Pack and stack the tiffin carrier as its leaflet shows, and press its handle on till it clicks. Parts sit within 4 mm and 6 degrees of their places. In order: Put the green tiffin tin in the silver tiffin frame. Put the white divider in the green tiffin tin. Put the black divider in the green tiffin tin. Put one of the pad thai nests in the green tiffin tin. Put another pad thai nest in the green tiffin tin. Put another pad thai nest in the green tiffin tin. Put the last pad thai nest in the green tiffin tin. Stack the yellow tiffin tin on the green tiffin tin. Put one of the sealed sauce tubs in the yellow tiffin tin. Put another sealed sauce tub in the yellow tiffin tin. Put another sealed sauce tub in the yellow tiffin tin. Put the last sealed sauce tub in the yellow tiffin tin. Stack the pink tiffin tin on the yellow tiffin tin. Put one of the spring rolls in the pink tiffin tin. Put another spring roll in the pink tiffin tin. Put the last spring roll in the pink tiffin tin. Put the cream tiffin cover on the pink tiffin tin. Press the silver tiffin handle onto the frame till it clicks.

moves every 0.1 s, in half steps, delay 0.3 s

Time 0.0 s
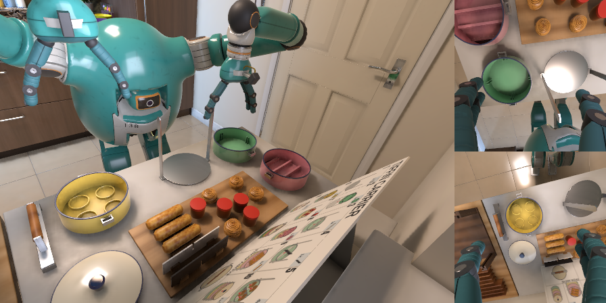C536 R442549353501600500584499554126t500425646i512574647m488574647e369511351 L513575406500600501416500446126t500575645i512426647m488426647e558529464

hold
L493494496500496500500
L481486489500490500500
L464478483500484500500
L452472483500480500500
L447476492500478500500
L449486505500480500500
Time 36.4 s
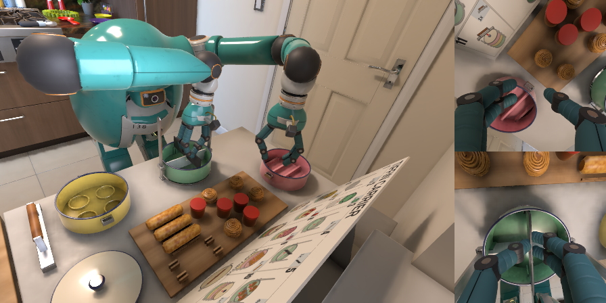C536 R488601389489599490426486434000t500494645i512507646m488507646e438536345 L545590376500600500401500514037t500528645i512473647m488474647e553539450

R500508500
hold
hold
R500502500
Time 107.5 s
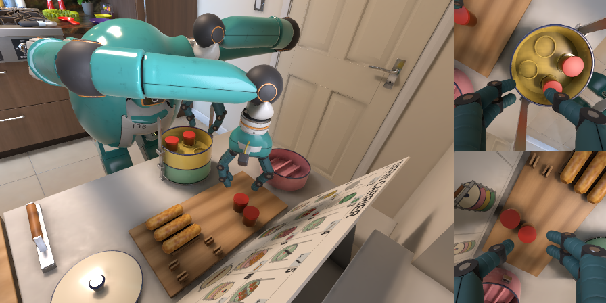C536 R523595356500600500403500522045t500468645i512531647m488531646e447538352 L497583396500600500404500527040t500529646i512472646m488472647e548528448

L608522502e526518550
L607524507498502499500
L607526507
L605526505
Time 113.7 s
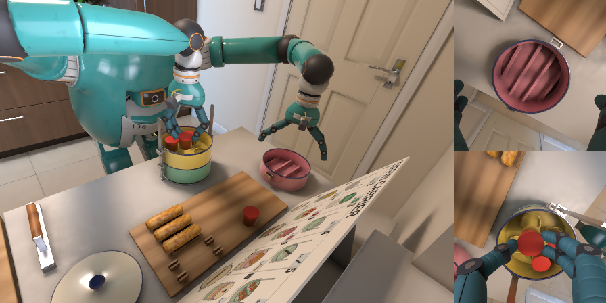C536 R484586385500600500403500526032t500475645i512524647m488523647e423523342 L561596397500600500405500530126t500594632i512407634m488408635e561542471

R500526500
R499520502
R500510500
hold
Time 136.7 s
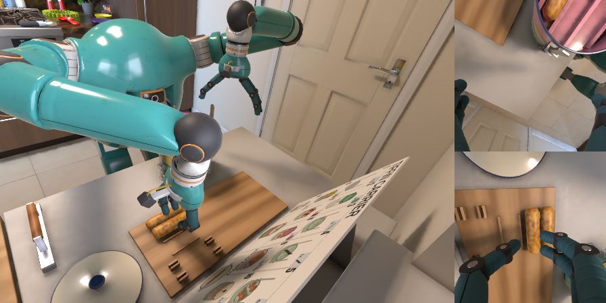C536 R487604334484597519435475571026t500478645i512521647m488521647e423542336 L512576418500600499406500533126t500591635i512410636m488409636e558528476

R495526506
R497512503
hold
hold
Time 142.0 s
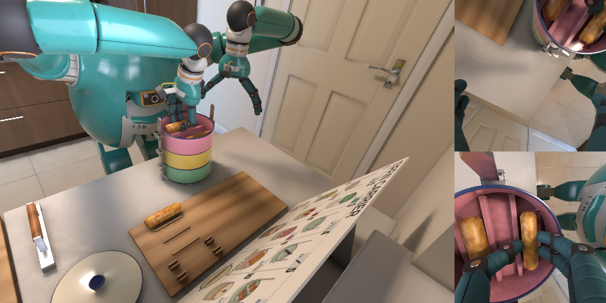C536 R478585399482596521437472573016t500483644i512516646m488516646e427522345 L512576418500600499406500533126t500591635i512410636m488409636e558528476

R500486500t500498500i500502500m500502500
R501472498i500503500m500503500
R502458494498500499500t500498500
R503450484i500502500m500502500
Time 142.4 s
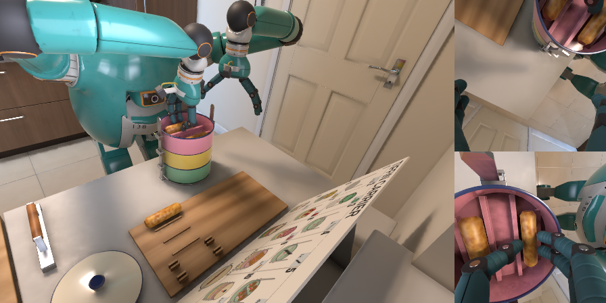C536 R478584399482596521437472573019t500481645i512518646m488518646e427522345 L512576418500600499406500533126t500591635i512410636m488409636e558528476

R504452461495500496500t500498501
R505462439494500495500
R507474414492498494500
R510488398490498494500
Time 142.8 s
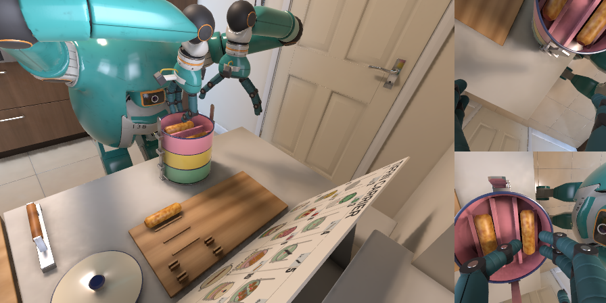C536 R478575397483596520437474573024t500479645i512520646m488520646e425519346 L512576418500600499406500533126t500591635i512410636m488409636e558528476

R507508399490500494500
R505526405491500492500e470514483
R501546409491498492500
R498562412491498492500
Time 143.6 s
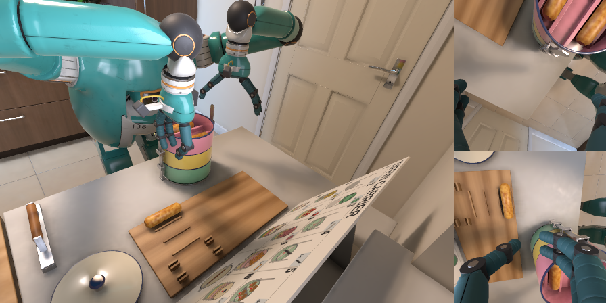C536 R481581359493599508434489574026t500478646i512521646m488521646e412524339 L512576418500600499406500533126t500591635i512410636m488409636e558528476

R495562456492498494500
R495544472
R499522489497500497500
R500506497
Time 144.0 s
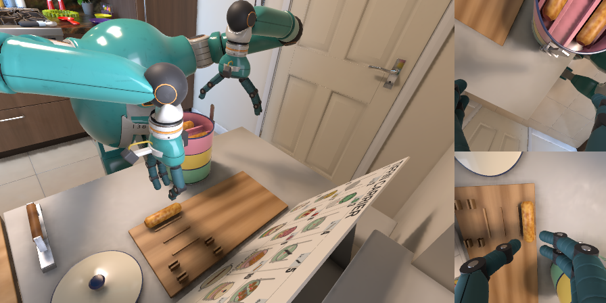C536 R479598345498600502432498574026t500478646i512521646m488521646e407532334 L512576418500600499406500533126t500591635i512410636m488409636e558528476

hold
hold
R496516505t500499500i500501500m500501500
R492532509e498504499
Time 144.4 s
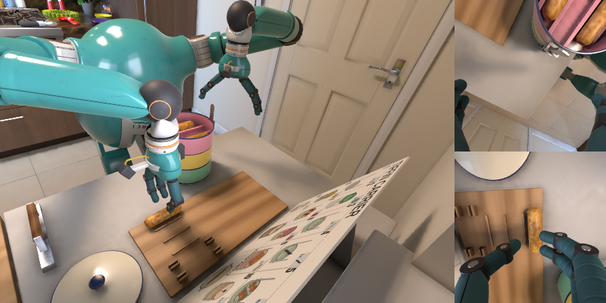C536 R479602342500600500432500573026t500478646i512521646m488521646e405535333 L512576418500600499406500533126t500591635i512410636m488409636e558528476

R491542508500502500500
R495540506
R497536503
R499528502
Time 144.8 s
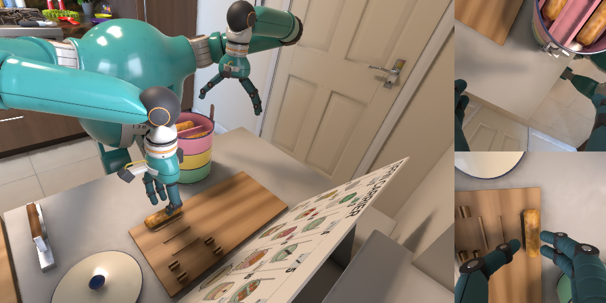C536 R478606343500600500432500573027t500477646i512521647m488521647e405536333 L512576418500600499406500533126t500591635i512410636m488409636e558528476

R500516500
hold
hold
R499498502t500505500i500496500m500496500
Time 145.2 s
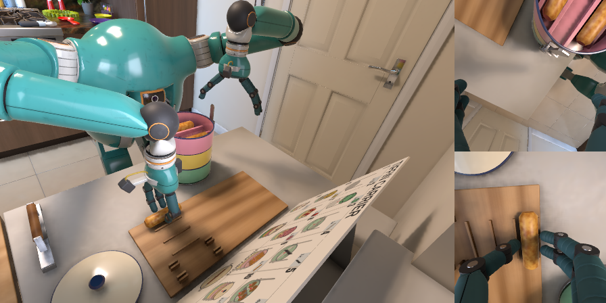C536 R478613344500600500433500574027t500477646i512522647m488522647e405539332 L512576418500600499406500533126t500591635i512410636m488409636e558528476

R500496500t500506500i500495500m500495500
R500496500i500495500m500495500
Rt500502500i500499500m500499500
Rt500505498i500497499m500497499
Rt500508497i500495498m500495498
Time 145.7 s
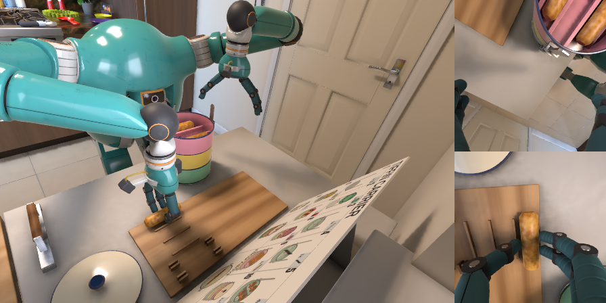C536 R478613344500600500433500574023t500480646i512520647m488520647e405539332 L512576418500600499406500533126t500591635i512410636m488409636e558528476

Rt500510496i500493497m500493497
Rt500508497
Rt500509497i500493498m500493498
hold
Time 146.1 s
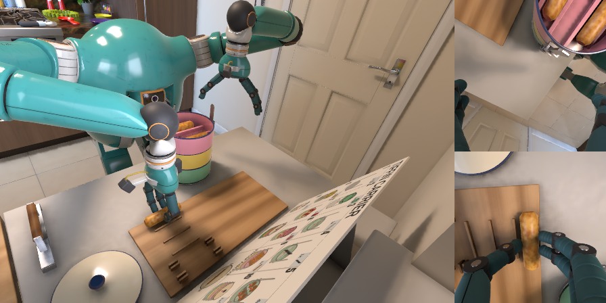C536 R478613344500600500433500574020t500481646i512519647m488519647e405539332 L512576418500600499406500533126t500591635i512410636m488409636e558528476

R500496500
R500492500
R500490500
R500488500
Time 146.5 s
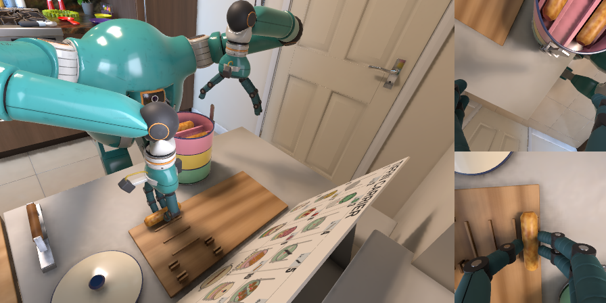C536 R478613344500600500433500574018t500483645i512518646m488518646e405539332 L512576418500600499406500533126t500591635i512410636m488409636e558528476

R502476501
R502460504
R501436514
R502416525500502500500
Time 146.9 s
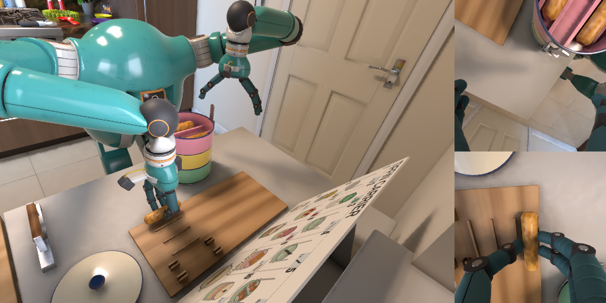C536 R478612344500600500433500574017t500483645i512517646m488517646e405538332 L512576418500600499406500533126t500591635i512410636m488409636e558528476

R505408538e503454515
R507408548498500499500e507450519
R508412559
R507416566500502500500
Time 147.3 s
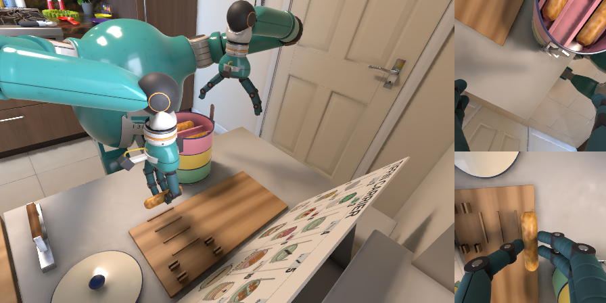C536 R478601346500600500433501574017t500483645i512517646m488517646e404533334 L512576418500600499406500533126t500591635i512410636m488409636e558528476

R509426573500502500500
R511440580
R510458590500502500500
R511474596
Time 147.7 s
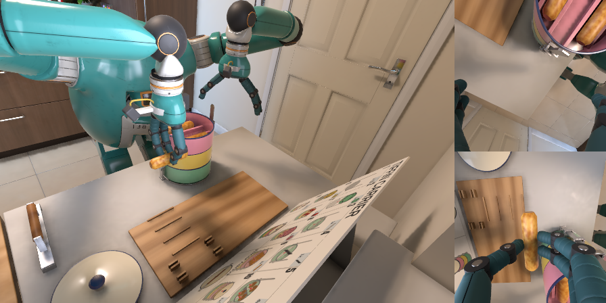C536 R479579359501600499434502575016t500483645i512517646m488517646e407523338 L512576418500600500406500533126t500591635i512410636m488409636e558528476

R512494597e542470530
R510508590501500498500
R507514569
R505512546
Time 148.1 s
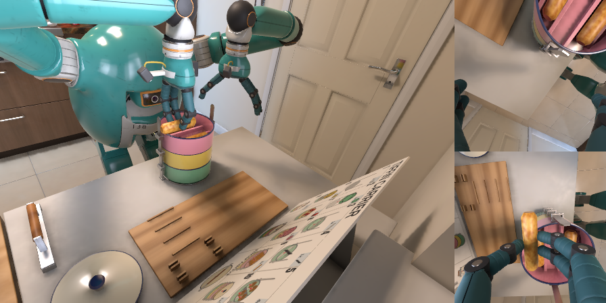C536 R481570377501600498435503576016t500483645i512517646m488517646e414516344 L512576418500600500406500533126t500591635i512410636m488409636e558528476

R502508523500500500500
hold
R500500500
hold
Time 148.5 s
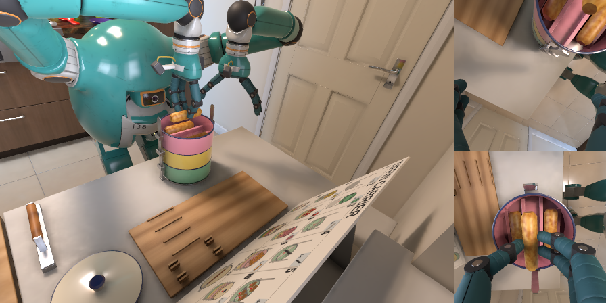C536 R483572393502600498435503576016t500483645i512517646m488517646e422512349 L512576418500600499406500533126t500591635i512410636m488409636e558528476

R501502498
R500520500
R500538500
R500550500
R500550500
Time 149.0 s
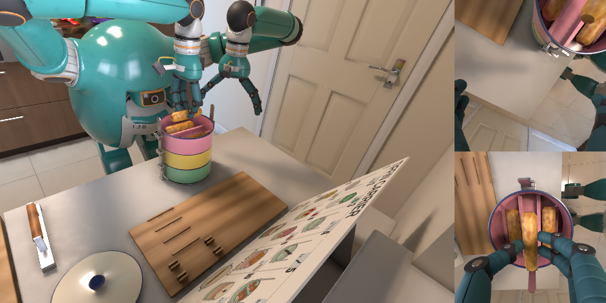C536 R483572393502600498435503576016t500483645i512517646m488517646e423512349 L512576418500600499406500533126t500591635i512410636m488409636e558528476

R500540500
R499526502
R500514500
hold
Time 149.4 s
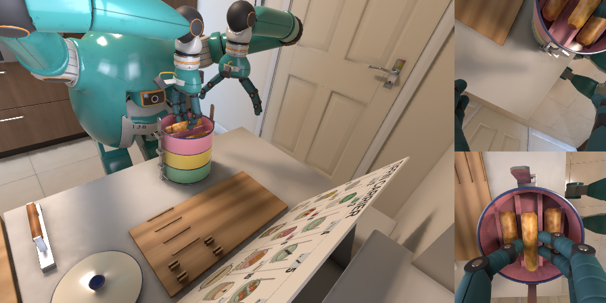C536 R483582393502600498435503576016t500483645i512517646m488517646e425516347 L512576418500600499406500533126t500591635i512410636m488409636e558528476

R500500500
hold
Rt500505498i500495498m500495498
Rt500502500i500498500m500498500
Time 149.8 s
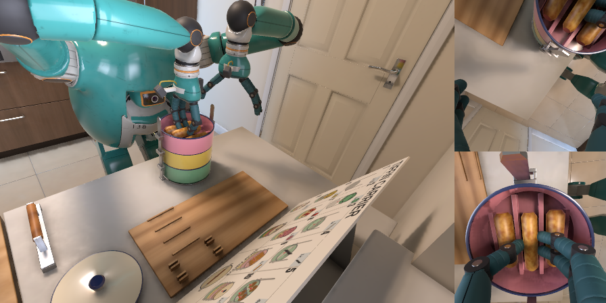C536 R483586393502600498435503576016t500483645i512517646m488517646e425518347 L512576418500600499406500533126t500591635i512410636m488409636e558528476

Rt500499500i500501500m500501500
Rt500498500i500502500m500502500
R500498500t500497500i500504500m500504500
R500488500500502500500i500503500m500503500
R500476500t500499500
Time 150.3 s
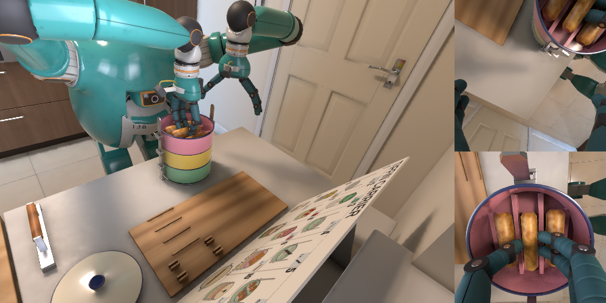C536 R483585393502600498435503576019t500482646i512518646m488518646e425518347 L512576418500600499406500533126t500591635i512410636m488409636e558528476

R500460500t500498500
R500450500
R500452500
R500464500
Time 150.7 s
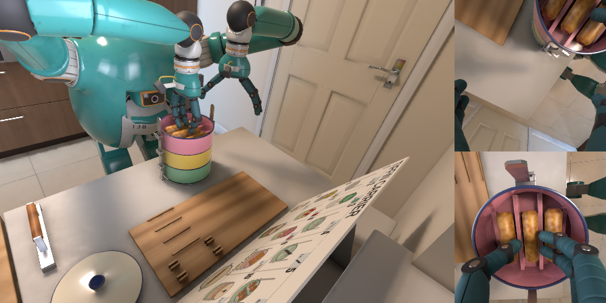C536 R483582393502600498436503576024t500480646i512521646m488521646e425517347 L512576418500600499406500533126t500591635i512410636m488409636e558528476

R500480500
R500492500
hold
hold
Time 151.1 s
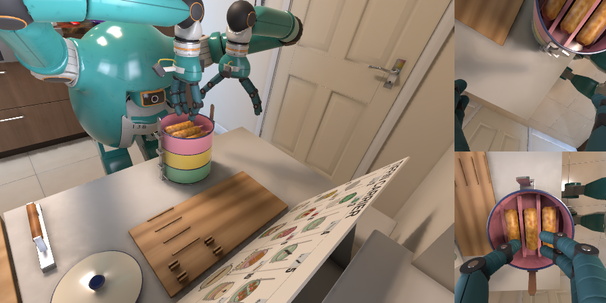C536 R483573394502600498435503576026t500478646i512521646m488521646e423513348 L512576418500600499406500533126t500591635i512410636m488409636e558528476

R501500480500498500500t500496500i500504500m500504500e488498495
R503500456500494500500t500495500i500505500m500505500
R504502430500490500500
R502506410500486500500
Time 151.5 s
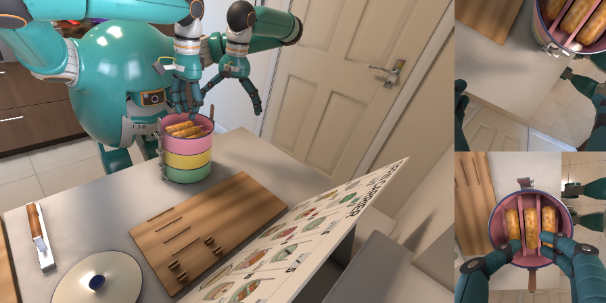C536 R483572393502600498435503576026t500478646i512521646m488521646e423513349 L512576418500600499406500533126t500591635i512410636m488409636e558528476

R498508397500484500500
R494510393500484500500
R487514395499484502500
R480520397499482502500
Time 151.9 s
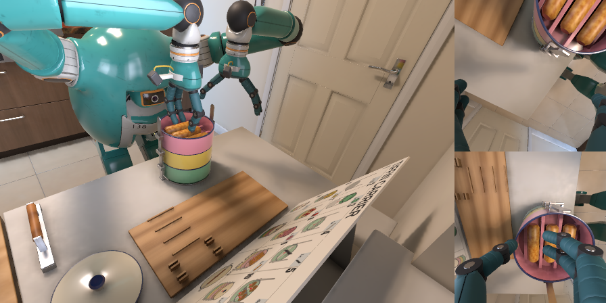C536 R484573377502600498429503571035t500473646i512525646m488526646e417516344 L512576418500600499406500533126t500591635i512410636m488409636e558528476

R470526399499482502500
R463528401500484500500e449522483
R459532406500484500500
R457536409499484502500
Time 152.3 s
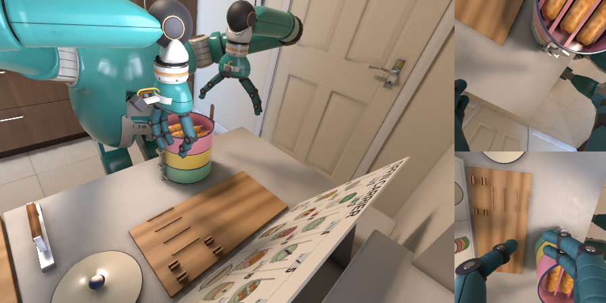C536 R480576355502600499421502561035t500473646i512526646m488526646e408523338 L512576418500600499406500533126t500591635i512410636m488409636e558528477

R458540410499484502500
R460540408499482502500
R460542408499482502500
R461542410499484502500
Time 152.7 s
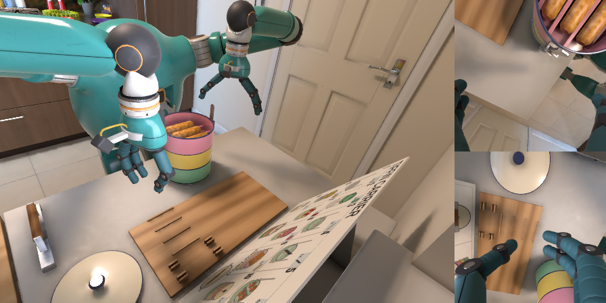C536 R473583337501600500415501552035t500473646i512526646m488526646e397529334 L512576418500600499406500533126t500591635i512410636m488409636e558528477

R464540412500484500500
R468536420500486500500
R476528438499488502500e497512497
R485518459499492502500e503500500
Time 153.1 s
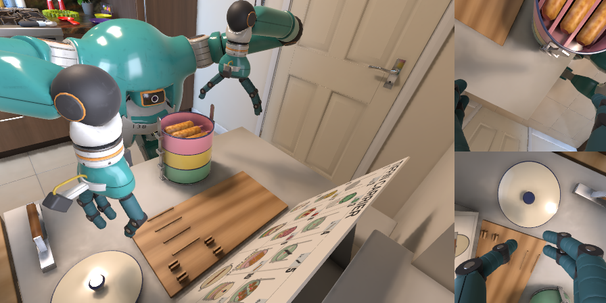C536 R464591317500600500409500541035t500473646i512526646m488526646e391535332 L512576418500600499406500533126t500591635i512410636m488409636e558528476

R494506479
R498502493
hold
hold
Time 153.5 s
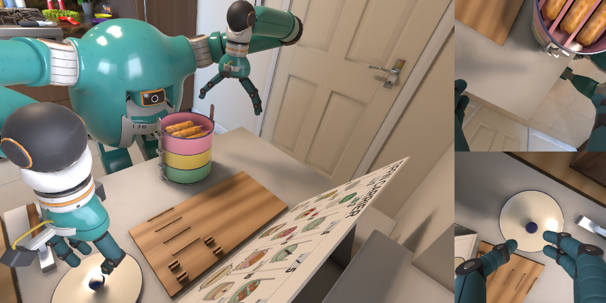C536 R459598303500600501406500533035t500473646i512526646m488526646e390538332 L512576418500600499406500533126t500591635i512410636m488409636e558528476

R500514500
R500528500
R499544502
R499550502
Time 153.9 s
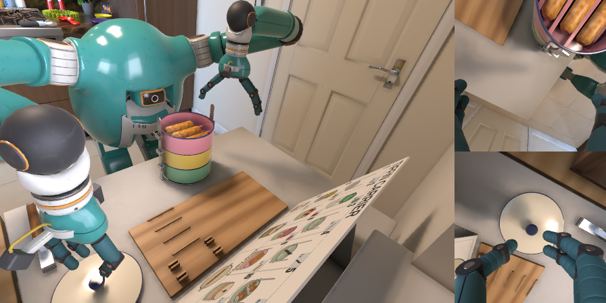C536 R459598302500600500406500533035t500473646i512526646m488526646e390538332 L512576418500600499406500533126t500591635i512410636m488409636e558528476

R498550499
R500542500
R500532500
R500522500
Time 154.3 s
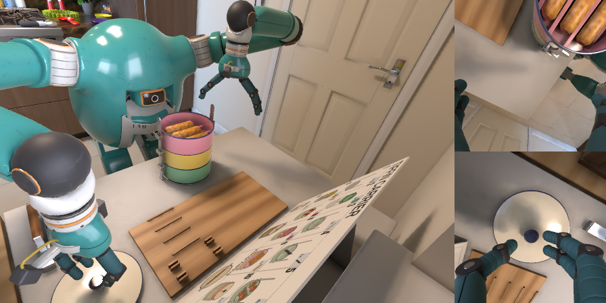C536 R459608303500600500406500533035t500473646i512526646m488526646e390541331 L512576418500600499406500533126t500591635i512410636m488409636e558528476

hold
R500504500
hold
hold
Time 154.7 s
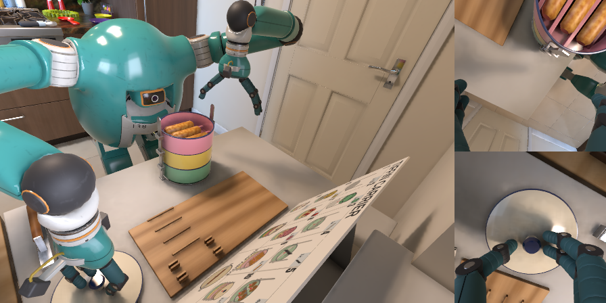C536 R459614302500600500406500533035t500473646i512526646m488526646e390544330 L512576418500600499406500533126t500591635i512410636m488409636e558528476

Rt500509500i500492500m500492500
Rt500512500i500488500m500488500
Ri500489500m500489500
Rt500507498i500495499m500495499
Rt500511495i500492497m500493497
Rt500515493i500489495m500490495
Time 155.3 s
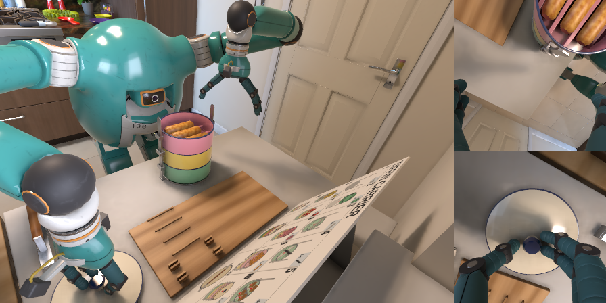C536 R459614302500600500406500533023t500479646i512520647m488520647e390544330 L512576418500600499406500533126t500591635i512410636m488409636e558528476

R500498500m500490496
R500494500t500515494i500489496m500489496
R500490500
R500486500
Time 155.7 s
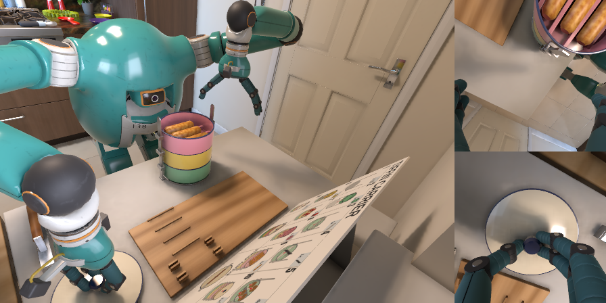C536 R459614302500600500406500533014t500484645i512516646m488515646e390544330 L512576418500600499406500533126t500591635i512410636m488409636e558528476

R502476501
R502460507
R507440519
R512420536
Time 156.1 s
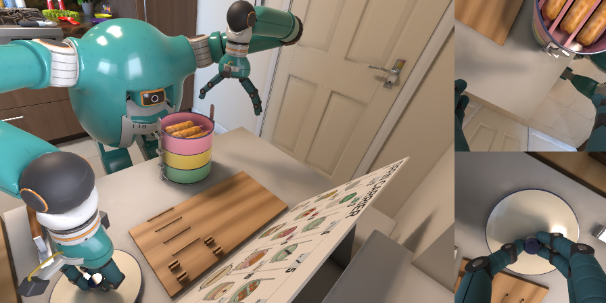C536 R459613302500600500406500533013t500485645i512516646m488515646e390544331 L512576418500600499406500533126t500591635i512410636m488409636e558528476

R516410553
R520412566
R522420576e507462511
R523426582e511460512
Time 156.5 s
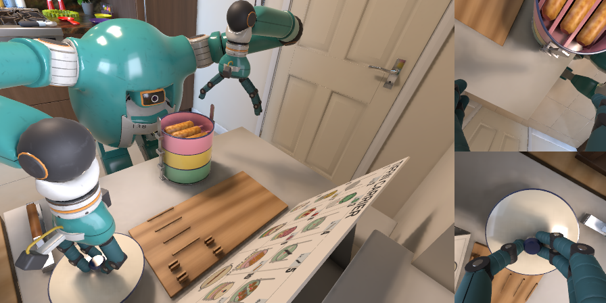C536 R460601307500600500406500533013t500485645i512516646m488515646e389539331 L512576418500600500406500533126t500591635i512410636m488409636e558528476

R524430586
R526432587
R526436590
R526440593501500498500
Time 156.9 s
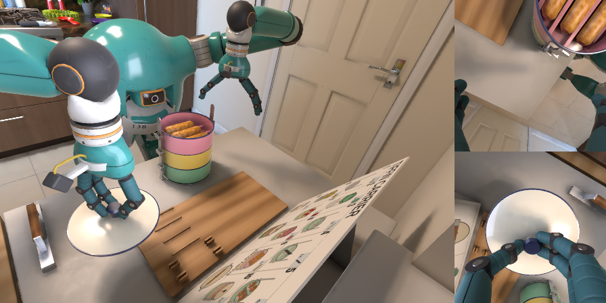C536 R464583322500600500406500533013t500485645i512516646m488515646e390531334 L512576418500600500406500533126t500591635i512410636m488409636e558528476

R528444597
R528450597e540462521
R530456598e543460523
R529464603e547464524
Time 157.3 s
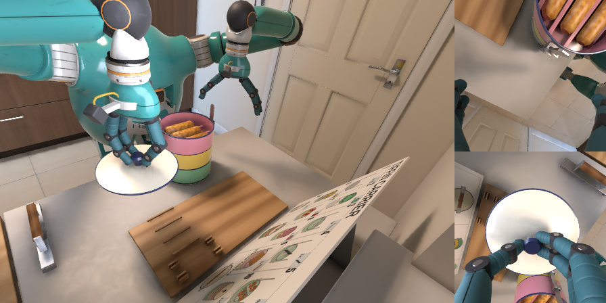C536 R469570342500600499406500533013t500485645i512516646m488515646e396524336 L512576418500600500406500533126t500591635i512410636m488409636e558528476

R529470605e553468527
R530482607e556472529
R530494604e558476531
R530508598e555480531
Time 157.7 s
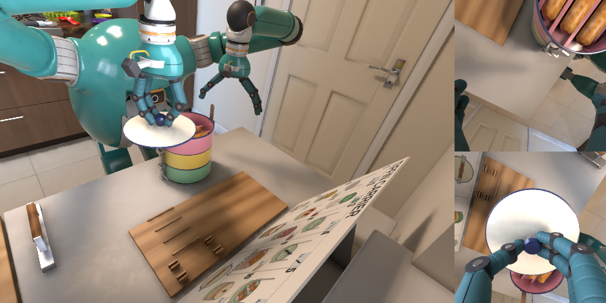C536 R475560363500600499406500533013t500485645i512516646m488515646e405516341 L512576418500600499406500533126t500591635i512410636m488409636e558528476

R524520580503498500500
R515524557
R508518531
R504508511
